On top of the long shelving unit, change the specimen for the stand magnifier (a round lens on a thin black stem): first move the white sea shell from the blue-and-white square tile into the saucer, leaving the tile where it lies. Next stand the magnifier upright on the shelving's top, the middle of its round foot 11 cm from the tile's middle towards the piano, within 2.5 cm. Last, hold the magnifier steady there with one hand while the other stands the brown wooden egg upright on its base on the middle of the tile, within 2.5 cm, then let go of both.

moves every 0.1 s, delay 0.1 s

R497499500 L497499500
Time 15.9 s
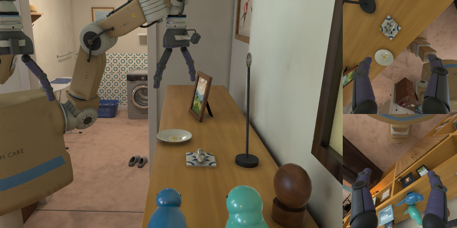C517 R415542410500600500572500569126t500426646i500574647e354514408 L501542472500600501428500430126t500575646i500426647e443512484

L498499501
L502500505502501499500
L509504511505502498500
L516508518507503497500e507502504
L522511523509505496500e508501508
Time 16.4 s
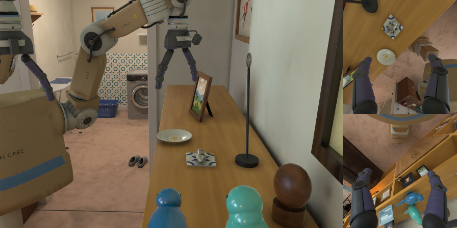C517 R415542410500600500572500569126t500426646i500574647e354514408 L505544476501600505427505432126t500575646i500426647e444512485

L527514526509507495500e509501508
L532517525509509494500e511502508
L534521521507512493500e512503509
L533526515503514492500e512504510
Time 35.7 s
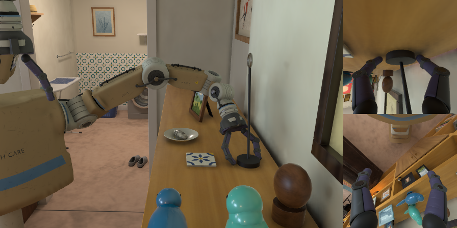C517 R415542410500600500572500569126t500426646i500574647e353514408 L557603469527574439591500541076t500545646i500452646e482543509

hold
Lt500504500i500505500
Li500506501
hold
Li500505500
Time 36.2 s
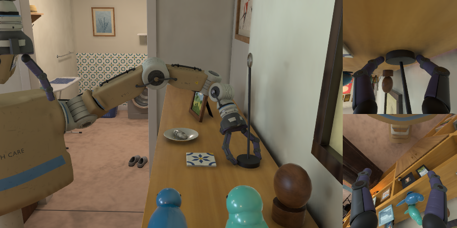C517 R415542410500600500572500569126t500426646i500574647e354514408 L557603469527574439591500541074t500548646i500457646e482543509

L498499501i500505500
Li500505500
Li500505500
hold
Li500505500
Lt500491500i500512499
Lt500479498i500528494
Lt500469494i500542486
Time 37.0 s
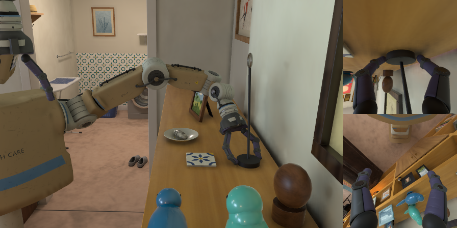C517 R415542410500600500572500569126t500426646i500574647e354514408 L557603469527574439591501541066t500545646i500462647e482543509

Lt500471494i500541486
Lt500469493i500544484
L498498500
L497497500500499500500
L497496500500497500500
L496495499500493499500
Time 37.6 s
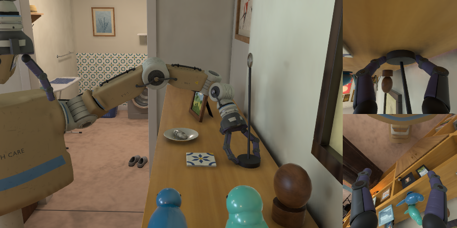C517 R415542410500600500572500569126t500426646i500574647e354514408 L557603469527575439591501542062t500542646i500463646e482543509

L495495498500490499500
L494495497500486500500
L494495497500483500500
L494496498500482500500
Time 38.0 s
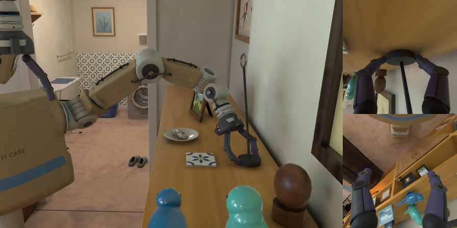C517 R415542410500600500572500569126t500426646i500574647e353514408 L557602469539574446581501559062t500542646i500463646e476533499

L495496499500481500500
L496497499501481500500
L496497498501481500500
L496497497501481500500
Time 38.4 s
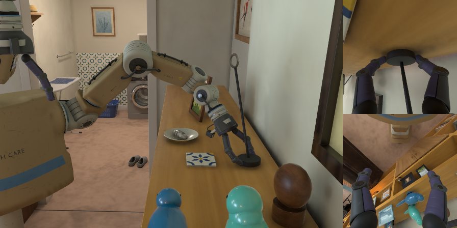C517 R415542410500600500572500569126t500426646i500574647e353514408 L556602468553574459561500579062t500542646i500463646e468527487

L496496497500481500500
L496497497500481500500
L496497498501481500500
L497497498501481500500
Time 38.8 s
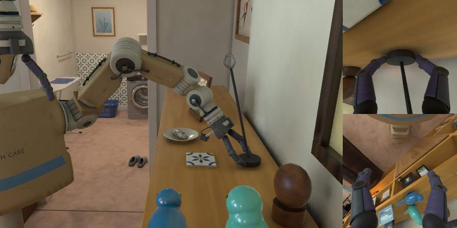C517 R415542410500600500572500569126t500426646i500574647e353514408 L556602467561574473540500592062t500542646i500463646e463526479

L497497498500481500500e489508473
L497497498500481500500
L497497497500481500500
L498497497500481500500
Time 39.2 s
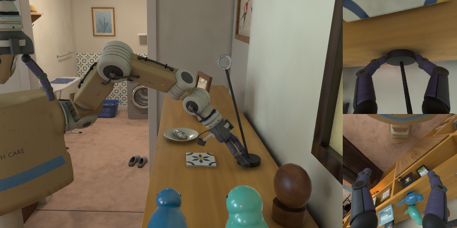C517 R415542410500600500572500569126t500426646i500574647e353514408 L556602467566574493509501600062t500542646i500463646e456529466

L498497498501481500500
L498496498501481500500
L498497498500481500500
L498497497500481499500
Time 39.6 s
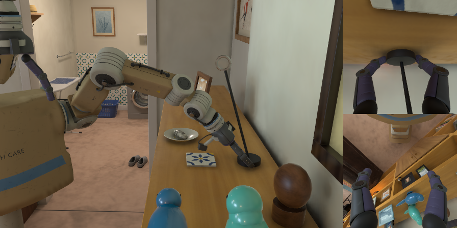C517 R415542410500600500572500569126t500426646i500574647e353514408 L556602466565575512481500598062t500542646i500463646e454533460

L498498497500481499500
L498497498500483500500
L498497498500485500500
L498498499500489500500
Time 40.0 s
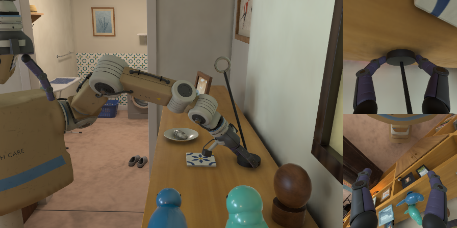C517 R415542410500600500572500569126t500426646i500574647e353514408 L556602466561575527459500591062t500542646i500463646e455536457

L498499499501492500500
L498499500501495500500
hold
hold
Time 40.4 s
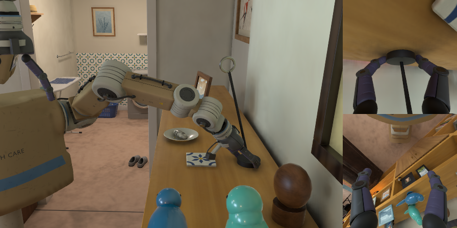C517 R415542410500600500572500569126t500426646i500574647e353514408 L557603465558574534450500586062t500542646i500463646e457540456

L498500500t500478496i500533491
Lt500494500i500510499
Lt500501500i500499500
L498501501t500503500i500497500
Lt500505500i500494500
